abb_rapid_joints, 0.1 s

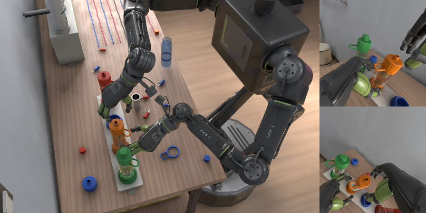R joints 96 13 -90 87 60 -81 75, 559 26 219, 0 0 -100, 100 2 0, 54, tips 16 12 125, 24 81 126, 6 81 126, -10 41 66, -21 39 59. L joints 45 33 -71 113 -6 -75 141, 544 65 100, 58 -57 -58, -70 -71 0, 61, tips 15 -9 124, 24 -85 126, 6 -84 125, -10 -40 66, -21 -40 59. Torso joints 412. Base. Camera 700 644 1120, -25 -53 -81, -90 43 0
T_ROB_R: MoveAbsJ [96.4,12.6,-90.2,86.8,60.2,-81.0,75.2], vmax, fine, tool0;
T_ROB_R: g_MoveTo 54.0;
T_ROB_R: Set_thumb [15.5,11.9,124.5];
T_ROB_R: Set_index [24.1,80.8,125.7];
T_ROB_R: Set_middle [6.3,81.1,125.8];
T_ROB_R: Set_ring [-9.7,40.6,65.6];
T_ROB_R: Set_little [-21.3,39.2,59.1];
T_ROB_L: MoveAbsJ [45.4,33.4,-70.8,113.4,-5.7,-75.5,141.2], vmax, fine, tool0;
T_ROB_L: g_MoveTo 61.0;
T_ROB_L: Set_thumb [14.8,-8.5,124.2];
T_ROB_L: Set_index [23.6,-84.8,125.6];
T_ROB_L: Set_middle [6.0,-84.4,125.3];
T_ROB_L: Set_ring [-10.2,-40.0,66.1];
T_ROB_L: Set_little [-21.2,-39.6,59.3];
Set_torso [412.1];
Set_base [0.0,0.0,0.0];

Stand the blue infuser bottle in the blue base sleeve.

T_ROB_R: MoveAbsJ [97.2,21.9,-89.6,98.5,62.9,-77.7,69.5], vmax, fine, tool0;
T_ROB_R: g_MoveTo 51.6;
T_ROB_R: Set_thumb [15.5,16.3,124.0];
T_ROB_R: Set_index [23.6,80.3,125.7];
T_ROB_R: Set_middle [6.3,79.9,125.7];
T_ROB_R: Set_ring [-9.7,40.7,65.8];
T_ROB_R: Set_little [-21.1,39.3,59.1];
T_ROB_L: MoveAbsJ [48.5,39.5,-71.1,117.1,3.3,-69.3,134.1], vmax, fine, tool0;
T_ROB_L: g_MoveTo 61.3;
T_ROB_L: Set_thumb [14.8,-8.0,124.3];
T_ROB_L: Set_index [23.5,-85.4,125.6];
T_ROB_L: Set_middle [5.9,-84.4,125.2];
T_ROB_L: Set_ring [-10.3,-39.9,66.1];
T_ROB_L: Set_little [-20.9,-39.6,59.4];
Set_torso [411.0];
Set_base [0.0,0.1,0.0];
